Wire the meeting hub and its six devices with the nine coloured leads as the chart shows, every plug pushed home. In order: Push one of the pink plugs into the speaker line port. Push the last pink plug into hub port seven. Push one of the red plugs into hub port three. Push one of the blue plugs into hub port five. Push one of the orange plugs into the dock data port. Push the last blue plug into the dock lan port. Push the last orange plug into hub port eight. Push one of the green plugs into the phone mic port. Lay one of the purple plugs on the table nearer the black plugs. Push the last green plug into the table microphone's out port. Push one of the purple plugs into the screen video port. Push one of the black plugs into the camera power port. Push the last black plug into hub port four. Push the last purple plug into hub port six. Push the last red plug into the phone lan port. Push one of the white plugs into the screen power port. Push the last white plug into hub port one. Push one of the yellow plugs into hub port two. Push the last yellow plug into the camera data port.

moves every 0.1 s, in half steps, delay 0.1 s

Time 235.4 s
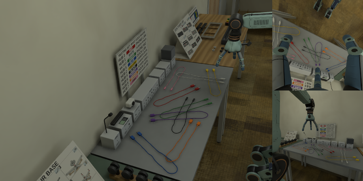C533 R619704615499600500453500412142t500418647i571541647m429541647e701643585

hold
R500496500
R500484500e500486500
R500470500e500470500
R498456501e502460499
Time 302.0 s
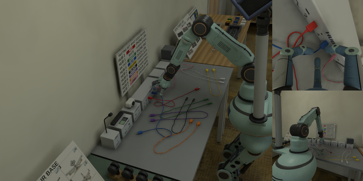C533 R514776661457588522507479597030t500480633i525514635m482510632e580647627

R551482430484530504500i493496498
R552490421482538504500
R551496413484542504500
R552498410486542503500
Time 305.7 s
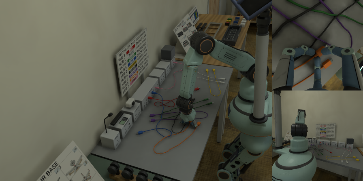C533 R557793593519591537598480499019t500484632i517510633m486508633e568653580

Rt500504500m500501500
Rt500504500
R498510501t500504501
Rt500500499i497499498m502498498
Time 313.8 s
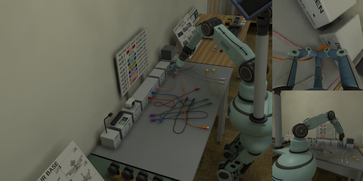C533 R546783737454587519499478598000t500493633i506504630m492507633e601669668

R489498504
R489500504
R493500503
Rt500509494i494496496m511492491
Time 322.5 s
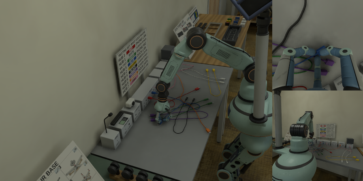C533 R512791597490599486401491509015t500485633i513508632m487507633e565657603

R494502466
R495502474
R496500482
R497492493
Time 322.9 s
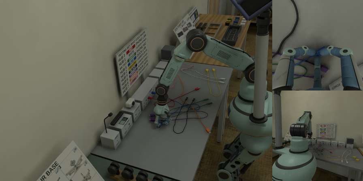C533 R510791590490599486401491509015t500485633i514508632m487507633e564658600

R499484498t500495500i505503501m496503500
R501482502495496504500
R500486506488492507500i503502500
R502492512478488510500m498501500
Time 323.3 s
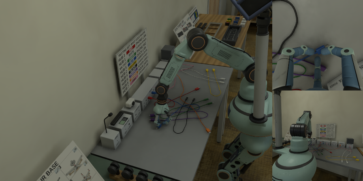C533 R510788590489598483401490507023t500480633i518510633m484510633e566655601

R503494514475486514500
R500494513478488515500
R501496508483490511500
R500498504
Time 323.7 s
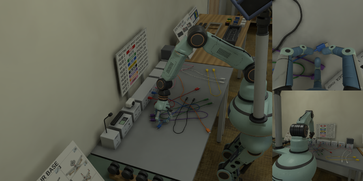C533 R510787592482593467402482501025t500480633i518510633m482510633e567655609

R499500503496498501500
hold
R500500500
hold
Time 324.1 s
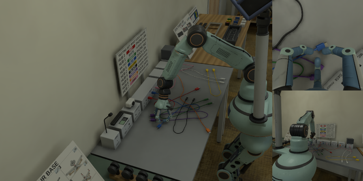C533 R510787592482591464402480500025t500480633i518510633m482510633e567656609

hold
R499504498500506500500
R499510496500512500500
R500514494501516502500
R499516492503520501500
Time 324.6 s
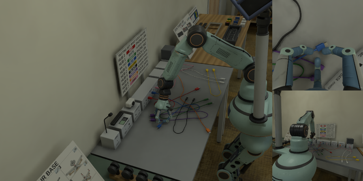C533 R510788592479591465402480506025t500480633i518510633m482510633e566656608

R499516492502520499500
R497516493500516500500
R499516496
R500514500t500506500i495497500m505497500
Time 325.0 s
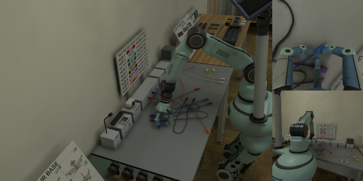C533 R509792590475592468404480518025t500480633i518510633m482510633e565658607

R500508500
R500508500t500505500
R503510501t500504500i495497500m505497500
Rt500504500m505497500
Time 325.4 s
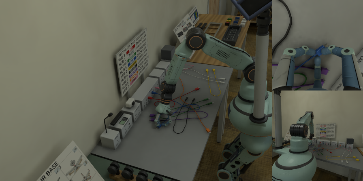C533 R509792590474591468404479518017t500485633i517510633m487507633e565658607

Rt500499500m501500500
hold
R500512500
hold
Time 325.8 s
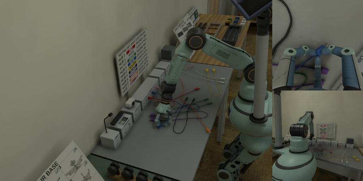C533 R509792590474591468404479518016t500485633i517509633m488507633e565658607

Rt500502499i497499499m503498498
R503508501t500506496i492496495m508495494
R503502501t500510494i487493492m513492490
R502494499t500510493i486492492m514491489
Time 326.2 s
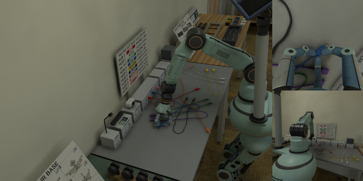C533 R510793591474591468404479518007t500489631i511506628m492505631e565658607

R500484500t500506496i493496497m509494493
R500480500t500504498i498499501m507494495
R500478500t500505498
R500478500m508494495
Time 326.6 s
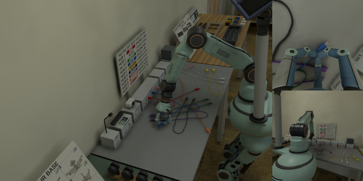C533 R510789590475591468404479518002t500490631i507503627m493506631e567655607

R500480500t500506497i497499499
R500484500
R500490500m509493493
R500494500
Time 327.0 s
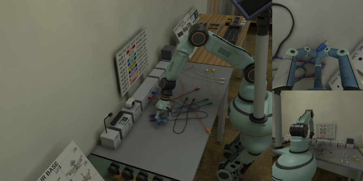C533 R510785591475591468404480518002t500490632i507503628m493506632e568653607

hold
hold
hold
R500492500
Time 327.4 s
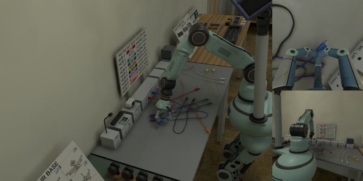C533 R510785591475591468404480518001t500490632i507503628m494506632e569653607

R500480500501500502500
R501464502500502504500
R504454505500504506500
R509442518500506506500
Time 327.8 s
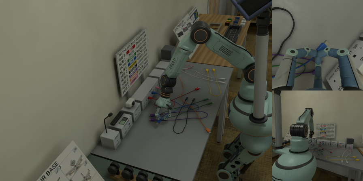C533 R510778591472591469405477519001t500490632i507503628m494506632e573647606

R515434533500512504500
R522434558501520502500
R530438581501528502500
R537448597500534500500t500507496i495498498m510492492
